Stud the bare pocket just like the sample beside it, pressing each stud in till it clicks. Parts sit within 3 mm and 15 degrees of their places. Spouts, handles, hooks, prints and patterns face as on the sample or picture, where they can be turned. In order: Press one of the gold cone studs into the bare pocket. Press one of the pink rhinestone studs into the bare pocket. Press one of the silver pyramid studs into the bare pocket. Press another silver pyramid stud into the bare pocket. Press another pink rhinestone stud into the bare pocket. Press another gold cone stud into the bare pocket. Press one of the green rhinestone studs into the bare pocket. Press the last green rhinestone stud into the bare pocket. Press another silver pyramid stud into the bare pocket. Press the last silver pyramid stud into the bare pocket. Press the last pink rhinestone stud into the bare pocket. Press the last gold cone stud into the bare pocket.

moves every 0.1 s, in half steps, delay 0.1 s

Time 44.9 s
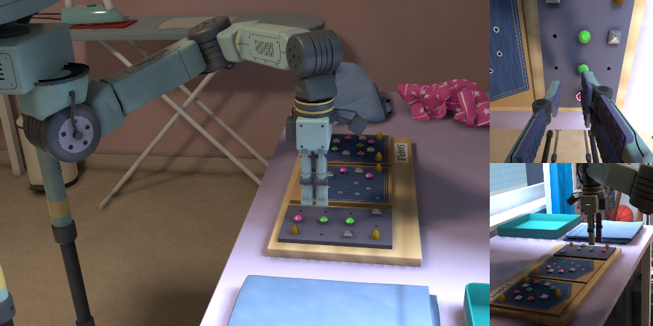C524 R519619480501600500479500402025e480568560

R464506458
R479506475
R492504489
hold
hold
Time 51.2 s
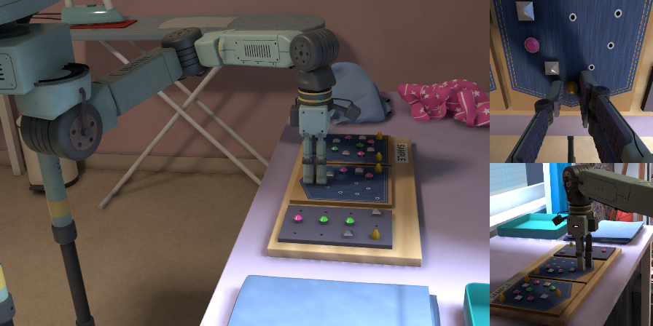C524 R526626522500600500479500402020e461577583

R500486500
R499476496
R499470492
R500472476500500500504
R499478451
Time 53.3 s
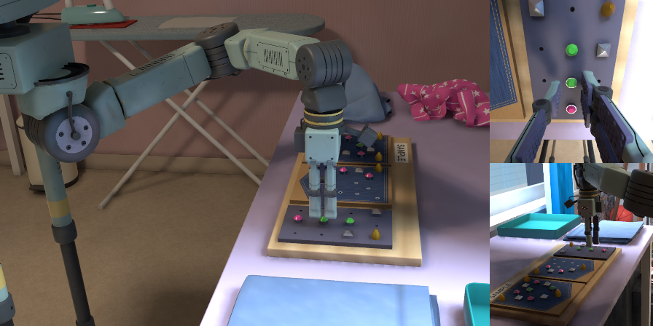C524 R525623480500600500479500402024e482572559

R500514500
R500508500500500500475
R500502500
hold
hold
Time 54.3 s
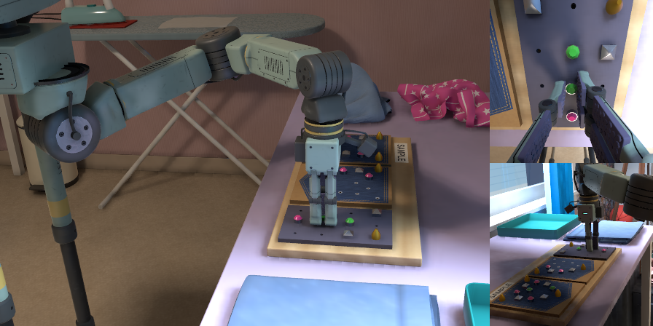C524 R525626480500600500479500402013e482573559

R503470506
R508468513
R518472533
R530480553
R542488576
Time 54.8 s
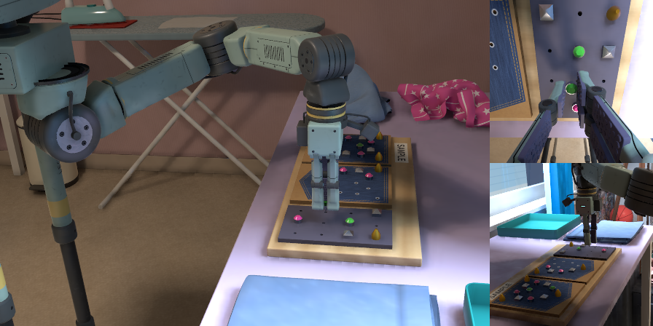C524 R528619485500600500479500402013e480570561

R549496589
R552500598
R552502596
R546504585
R539508570
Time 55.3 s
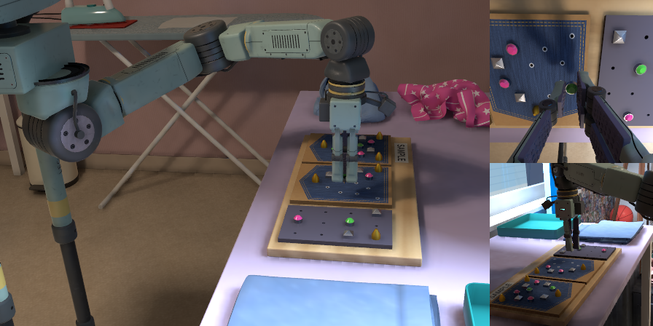C524 R540618508500600500479499402013e474572569

R527510548
R516510530
R506506513
hold
hold
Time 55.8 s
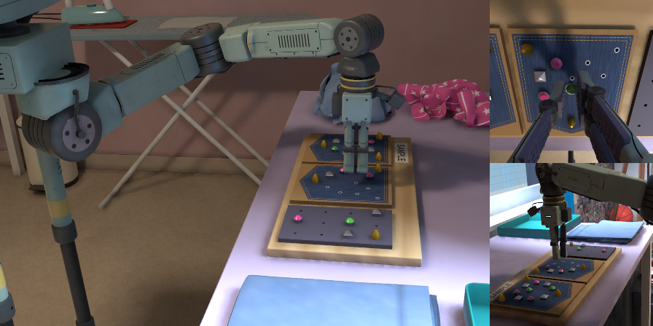C524 R545620518500600500479500402013e473573571

hold
hold
R502514498
R502528498e504522501
R502530498
R502522498
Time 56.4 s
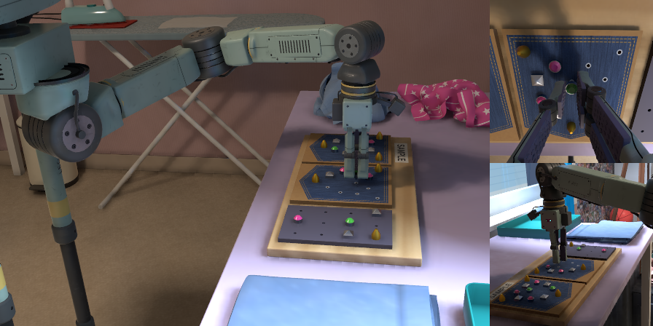C524 R546624517500600500479500402013e474576571

R500518500
R500522500
R500522500
R500528500
R500530500
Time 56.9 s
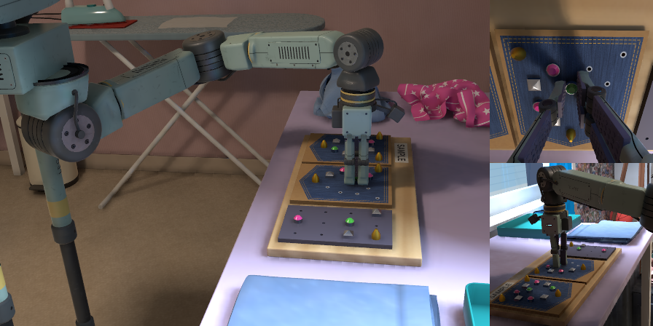C524 R546626517501600500479500402013e474577571

hold
hold
R500516500
R500508500
R500502500
R500496498
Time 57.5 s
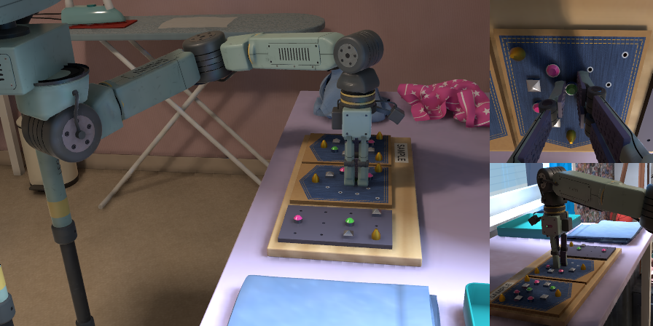C524 R546627517500600500479500402013e474577571

hold
hold
R500494500
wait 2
R500494498500500500510
R500494498500500500507
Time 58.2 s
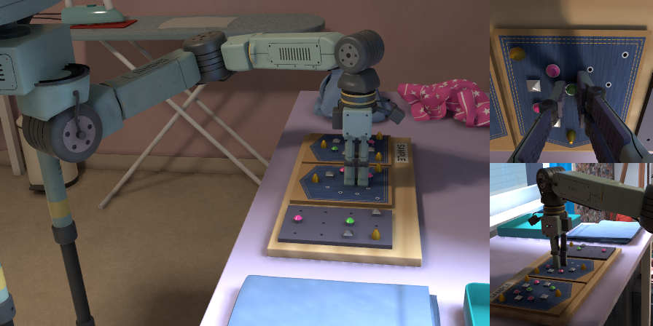C524 R546627517500600500479500402015e474577571

hold
R500502502
R500498502
R500486500
R499476496
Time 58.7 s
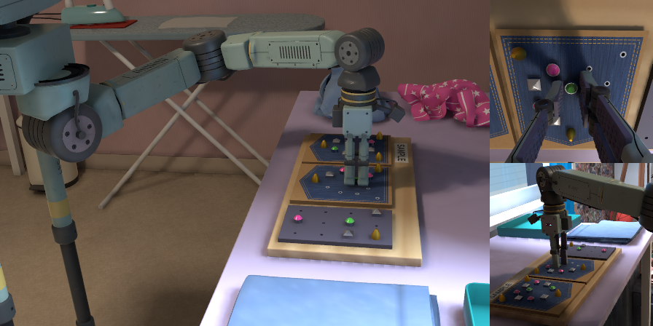C524 R546625517500600500479500402020e474576571

R499472492
R494474477500500500504
R488480455
R483488430
R480492410
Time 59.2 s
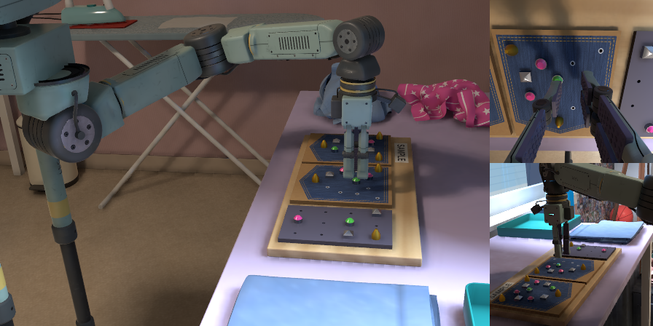C524 R544619508500600500479500402024e476573567

R475496399
R473500399
R477504407
R479504416
R484506434
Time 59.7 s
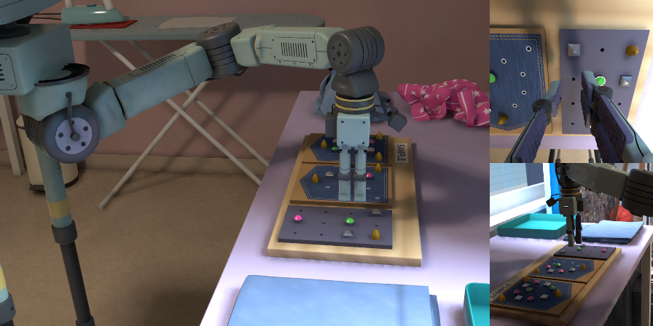C524 R538619483500600501479501402025e484571555

R491506459
R496506478
hold
hold
hold
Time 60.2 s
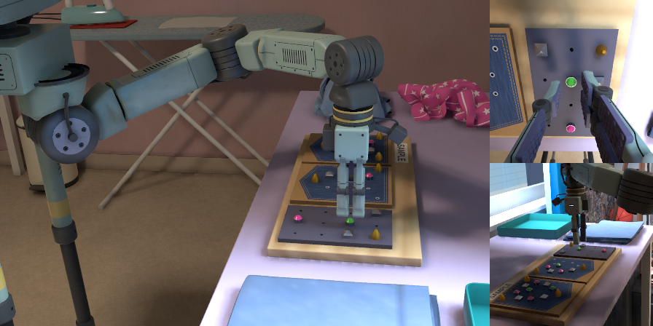C524 R536620477500600500479500402025e486571551

hold
R498514500
R496528503
R498530502
R500522500
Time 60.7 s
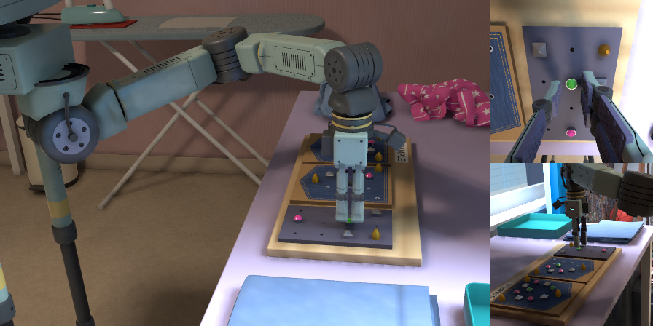C524 R536624478500600500479500402024e486573552

R500514500
R500508500500500500475
hold
R500498500
hold
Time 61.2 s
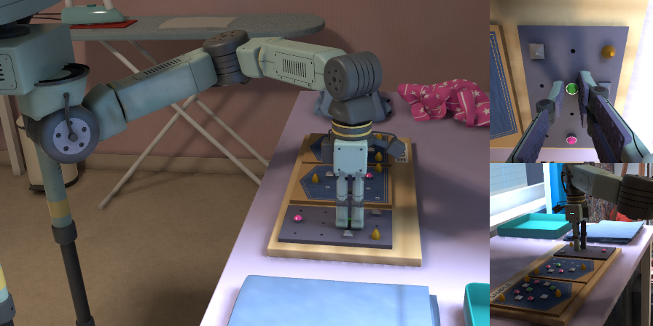C524 R536626477500600500479500402014e486574552

hold
hold
R500498500
R500490500
R500480500
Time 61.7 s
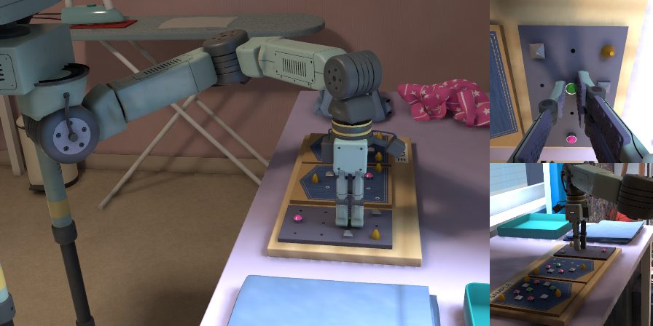C524 R536625478500600500479500402013e486573552

R499470504
R499468514
R496472533e486498525
R493480552e477500541
R489490575
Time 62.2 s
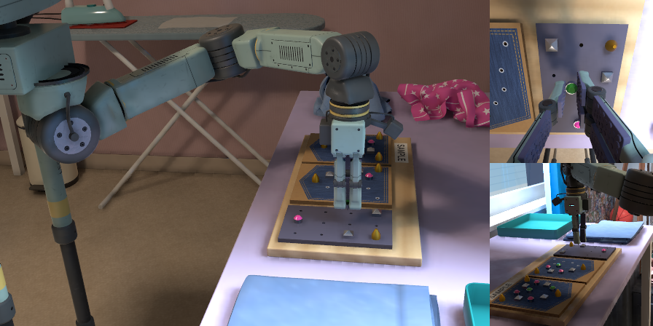C524 R535618484500600500479500402013e483571557

R488496590
R487498596
R488500592
R491504583
R493508570
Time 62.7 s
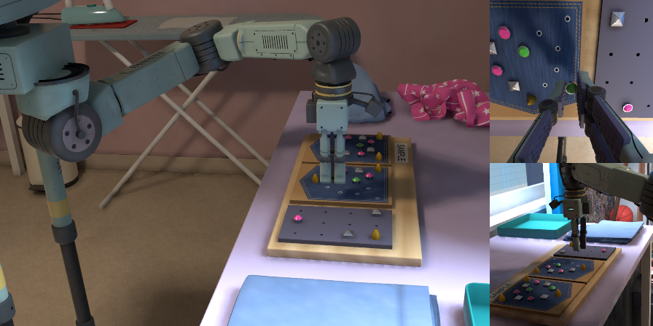C524 R532618507500600500479500402013e471572573

R493510550
R495510527
R498506513
hold
hold
